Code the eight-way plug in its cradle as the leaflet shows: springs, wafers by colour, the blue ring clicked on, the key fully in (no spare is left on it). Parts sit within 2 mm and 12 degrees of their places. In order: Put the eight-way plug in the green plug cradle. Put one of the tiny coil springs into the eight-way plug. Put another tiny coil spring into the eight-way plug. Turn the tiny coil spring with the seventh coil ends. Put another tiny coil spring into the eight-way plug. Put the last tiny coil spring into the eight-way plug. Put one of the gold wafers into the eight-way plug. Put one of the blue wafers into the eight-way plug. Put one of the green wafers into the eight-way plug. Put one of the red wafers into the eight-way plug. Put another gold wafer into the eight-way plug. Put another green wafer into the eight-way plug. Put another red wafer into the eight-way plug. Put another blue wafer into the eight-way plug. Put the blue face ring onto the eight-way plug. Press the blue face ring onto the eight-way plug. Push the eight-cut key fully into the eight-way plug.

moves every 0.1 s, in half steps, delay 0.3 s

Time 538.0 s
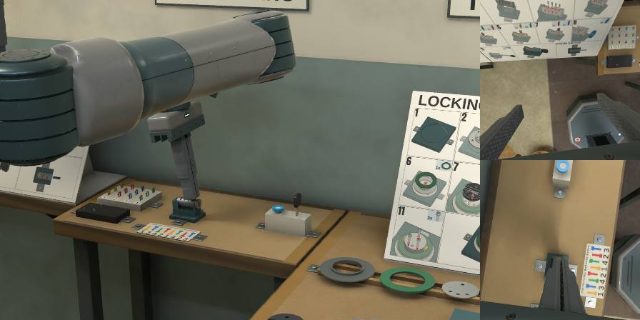C518 R473638613516598493457500410002e505553546 L368576632500600500594500465128e291521597

R500496496
R502496494
R505498493
R505500493
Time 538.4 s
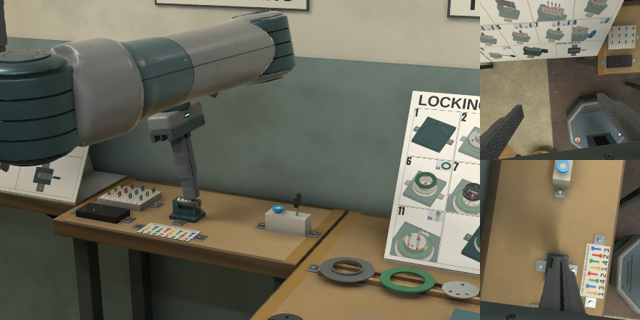C518 R473638613516598492457500410002e505553546 L368576632500600500594500465128e291521597

R502502496
R499504497
R496504500
hold
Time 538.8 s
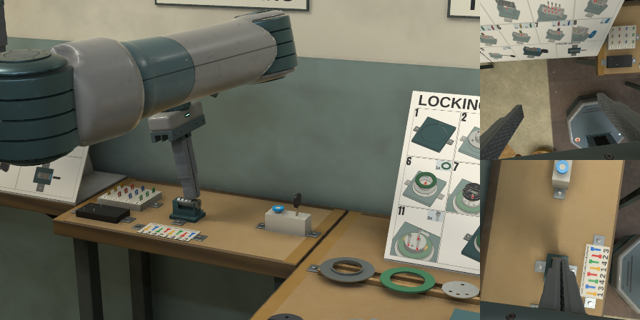C518 R474638613516598493457500410002e506553545 L368576632500600500594500465128e291521597

R496504500
R501502498
R505502498
R504502500
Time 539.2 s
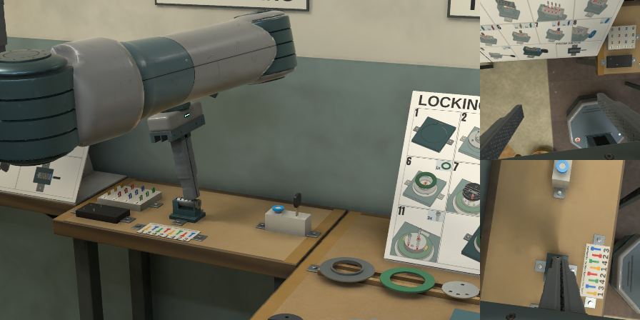C518 R473638613516598493457500410002e505553546 L368576632500600500594500465128e291521597

R502502501
hold
hold
R499500497
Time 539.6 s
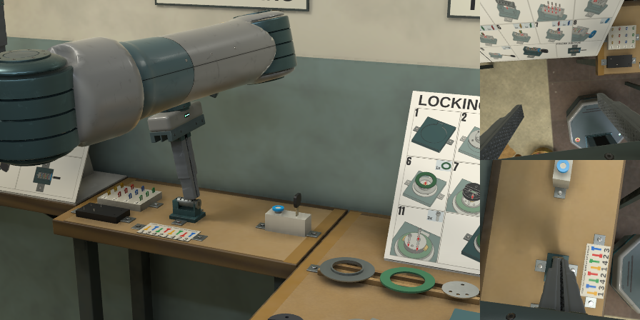C518 R473638613516598493457500410001e505553546 L368576632500600500594500465128e291521597

R500496496
R502496494
R505498493
R505500493
R502502496
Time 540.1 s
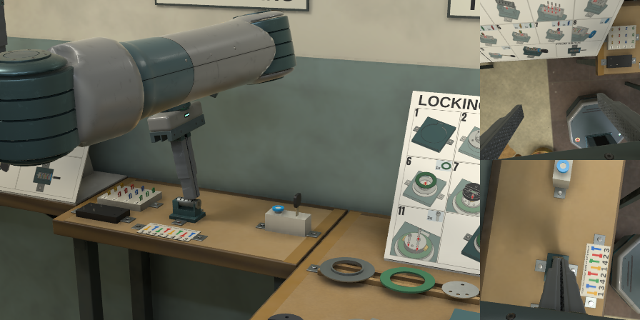C518 R473638613516598493457500410002e505553546 L368576632500600500594500465128e291521597

R499504497
R496504500
R496504500
R496504500
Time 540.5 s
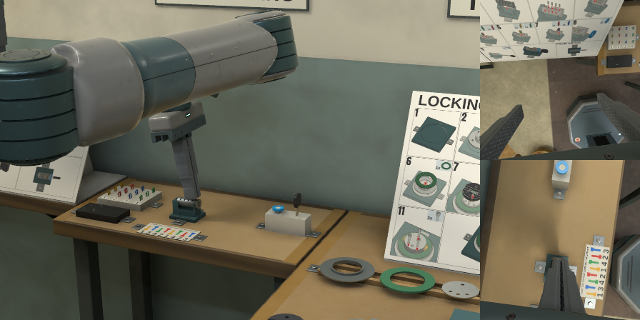C518 R474638613516598493457500410002e506553545 L368576632500600500594500465128e291521597

R501502498
R505502498
R503502499
R502502501
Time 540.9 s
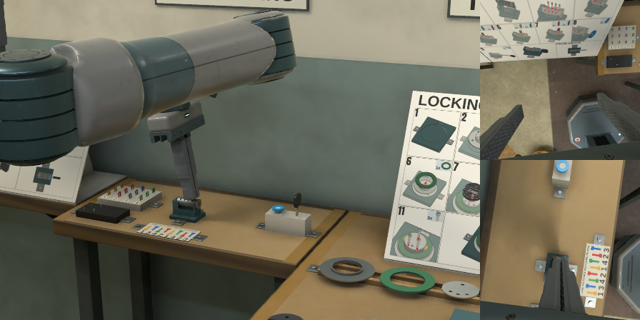C518 R473638613516598493457500410002e505553546 L368576632500600500594500465128e291521597

R500502500
hold
hold
R499500497
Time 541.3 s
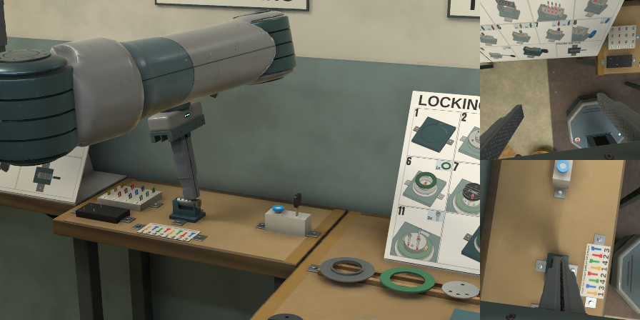C518 R473638613516598492457500410001e505554546 L368576632500600500594500465128e291521597

R500496496
R502496494
R505498493
R505500493
R502504496
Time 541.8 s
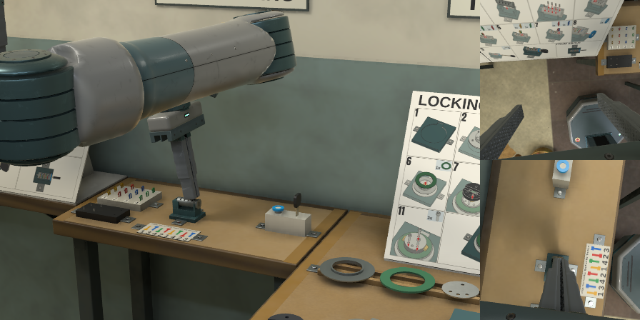C518 R473638613516598492457500410002e505553546 L368576632500600500594500465128e291521597

R499504497
R496504500
R496504500
R495504502
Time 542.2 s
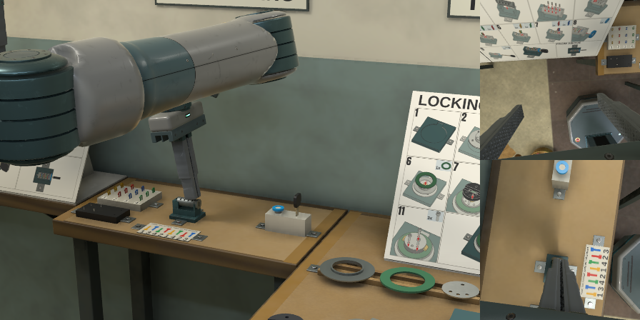C518 R474638613516598493457500410002e506553545 L368576632500600500594500465128e291521597

R501502498
R505502498
R503502499
hold
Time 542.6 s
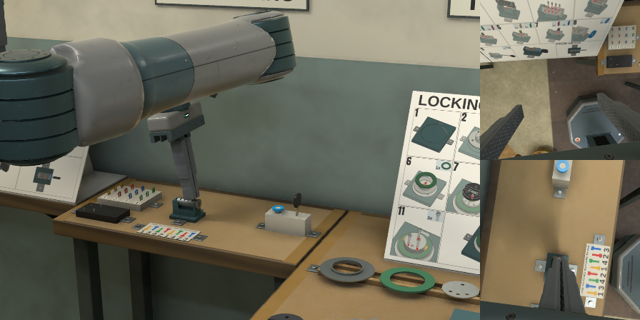C518 R473638613516598493457500410002e505554546 L368576632500600500594500465128e291521597

R500502500
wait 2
R499498497
R500494496
R500490494
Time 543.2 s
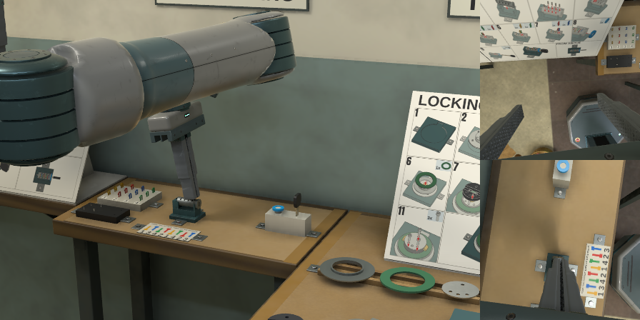C518 R473638613516598492457500410001e505554546 L368576632500600500594500465128e291521597

R503486493
R510488491
R515490489
R515496491
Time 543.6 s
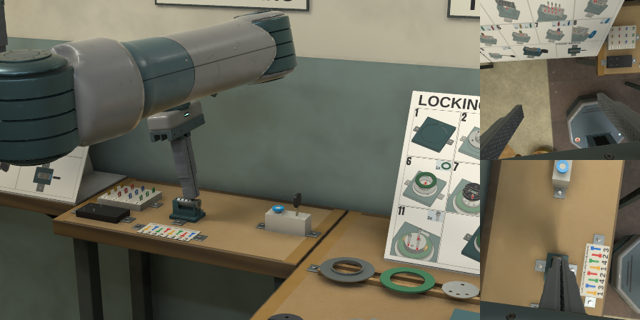C518 R473637613516598493457500410002e505553545 L368576632500600500594500465128e291521597

hold
hold
hold
hold
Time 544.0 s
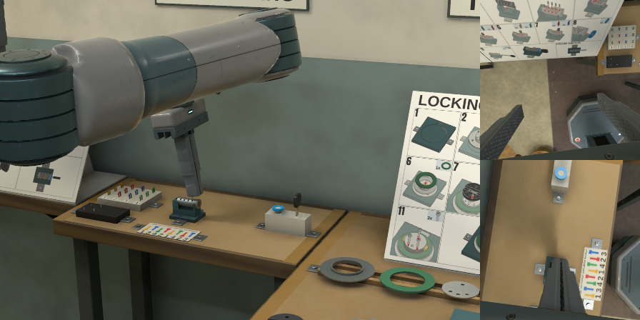C518 R475637612516598493457500410002e507552544 L368576632500600500594500465128e291521597

R488498502498500495500
R477498508497500492500
R466500514495500487500
R466504514495500487500
R476504510
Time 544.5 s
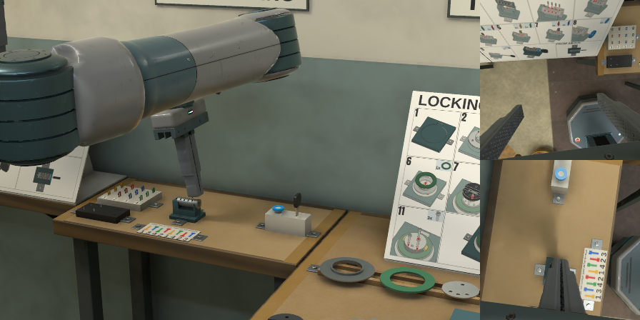C518 R475637612517598492457500410002e507552544 L368576632500600500594500465128e291521597

R488502504
hold
hold
hold
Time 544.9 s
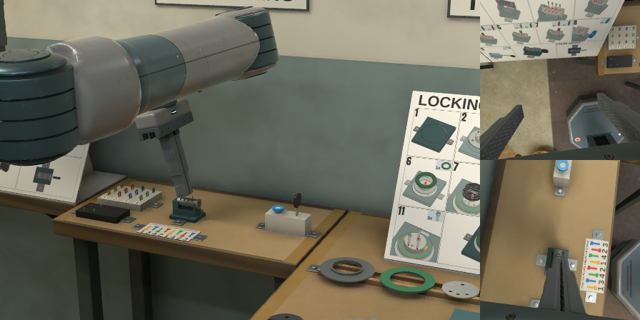C518 R470637615523597489457500410002e498553551 L368576632500600500594500465128e291521597

hold
R501502498
R503504497
R503506497
R502504496
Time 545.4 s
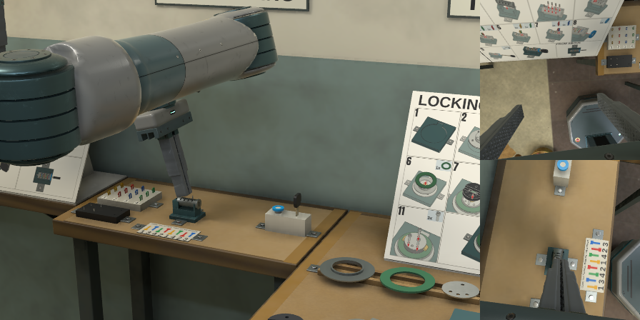C518 R470637615523597489457500410002e498553551 L368576632500600500594500465128e291521597

R498502499
R496500500
R498500499
R503500499
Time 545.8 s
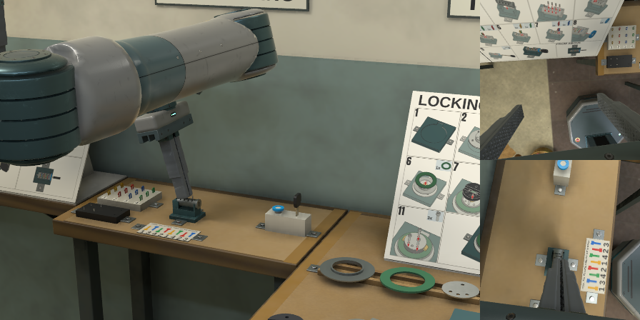C518 R470638614523597489457500410002e498553551 L368576632500600500594500465128e291521597

hold
R503498499
hold
R500498500
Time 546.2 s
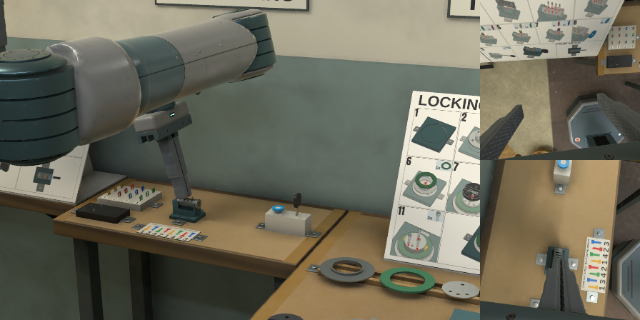C518 R469639615523597489457500410002e498553551 L368576632500600500594500465128e291521597

hold
hold
R501498498500500500512
hold
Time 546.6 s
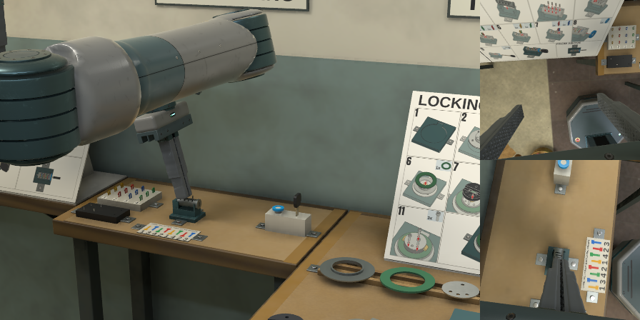C518 R469639615523597489457500410002e497554551 L368576632500600500594500465128e291521597

hold
hold
hold
R501496498
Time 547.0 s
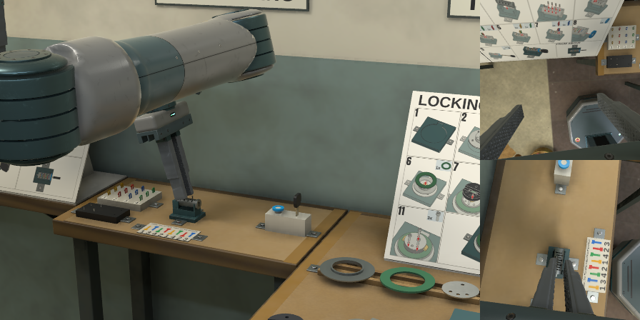C518 R469639615523597489457500410014e497554551 L368576632500600500594500465128e291521597

R501490498
R508486497501500503500
R519482497504500506500
R530488495506500511500
R536496497505500513500
R529502497504500510500
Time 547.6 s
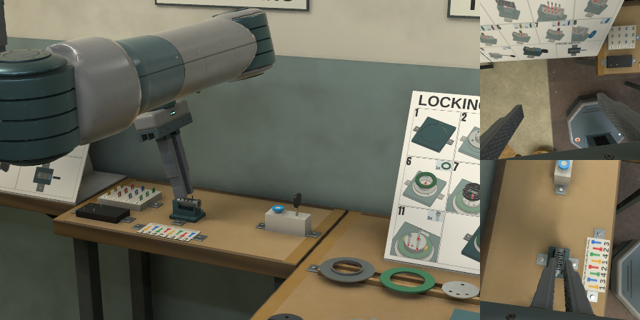C518 R470637615522597489457500410014e499553550 L368576632500600500594500465128e291521597

hold
hold
hold
hold
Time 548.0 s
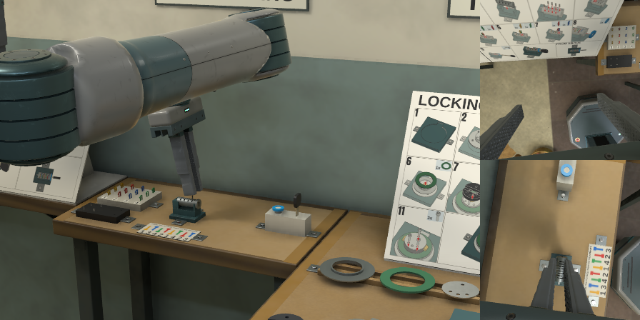C518 R475637615516598492457500410014e504553546 L368576632500600500594500465128e291521597

hold
R503502497502500501500
R502506496
R502510496
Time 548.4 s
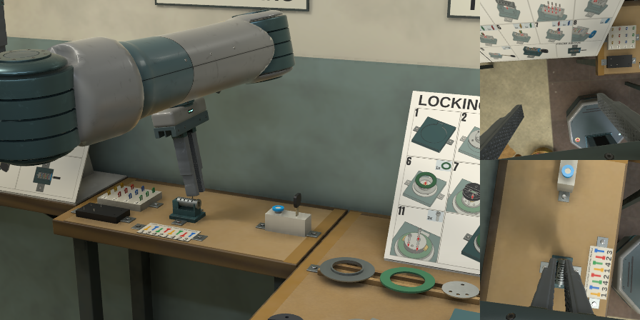C518 R475637615516598492457500410014e504553546 L368576632500600500594500465128e291521597

R502508496
hold
hold
R499498497500500500497
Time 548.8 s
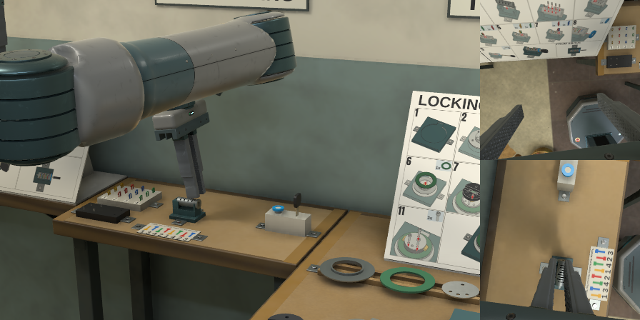C518 R475638615516598493457500410014e505554546 L368576632500600500594500465128e291521597

R499498497
R499498497500500500497
hold
R501498498500500500497
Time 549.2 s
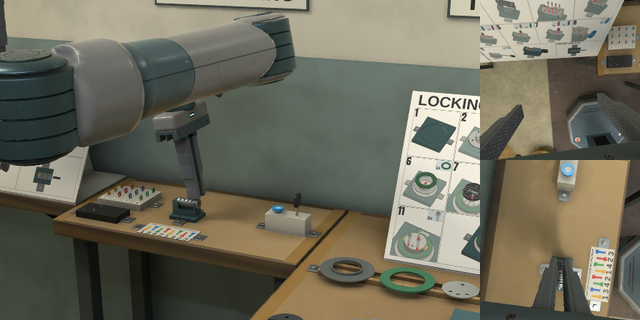C518 R475639615516598493457500410011e505554546 L368576632500600500594500465128e291521597

hold
hold
hold
hold
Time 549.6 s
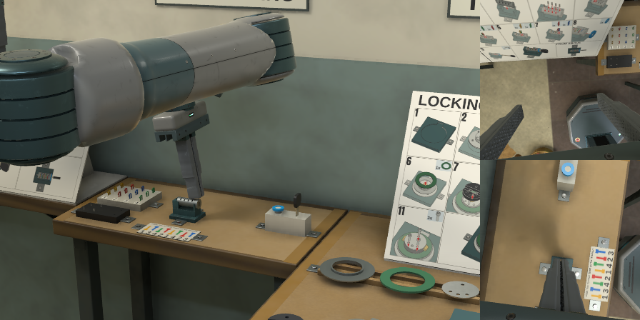C518 R475639615516598493457500410001e505554546 L368576632500600500594500465128e291521597

R503498499
R502498501
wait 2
R502498501
hold
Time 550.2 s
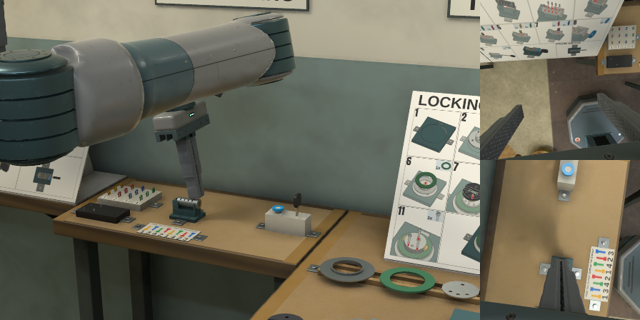C518 R475639615516598492457500410001e505554546 L368576632500600500594500465128e291521597

hold
R504498502
R503500503
R505500504
R504500506
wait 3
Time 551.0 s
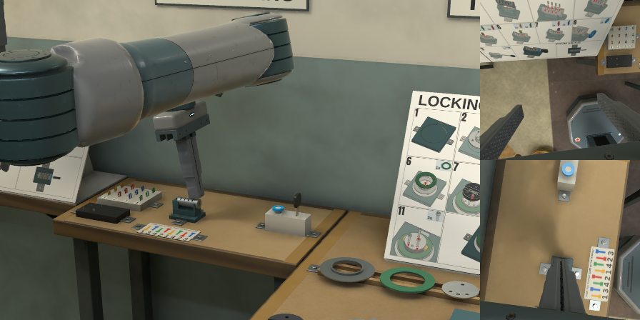C518 R476639615515598492457499410001e504554546 L368576632500600500594500465128e291521597

R504500506503486499500
R506500507503472499500
R505500509504460500500
R505500509504456500500
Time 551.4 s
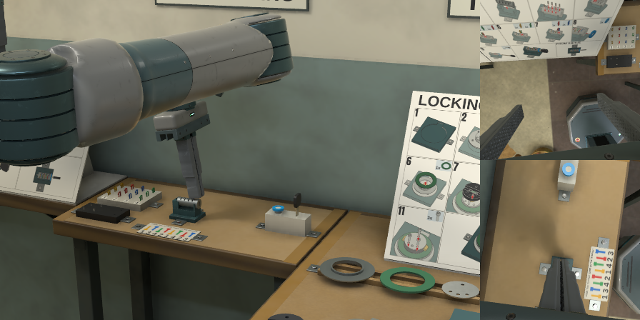C518 R476639615515598491458499409001e504555546 L368576632500600500594500465128e291521597

R505500509504458500500
R506498507503466499500
R504498506503488499500
R505498504503512499500
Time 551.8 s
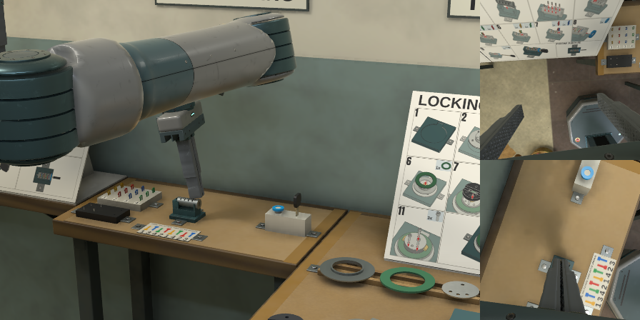C518 R476639615516599496481499402001e505554545 L368576632500600500594500465128e291521597

R504498502503532499500
R504498502503542499500
R504498502503542497500
R504498502505540498500
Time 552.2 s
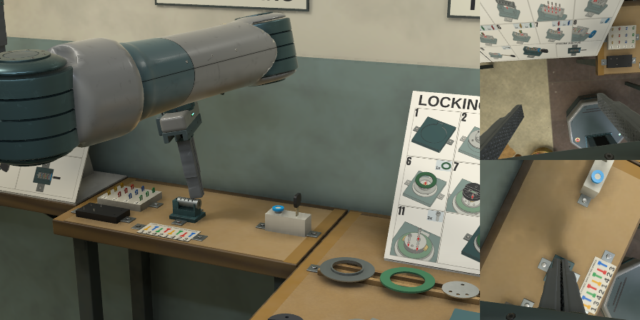C518 R476639615516599495480498402001e505554546 L368576632500600500594500465128e291521597

R503498503505528498500
hold
hold
hold
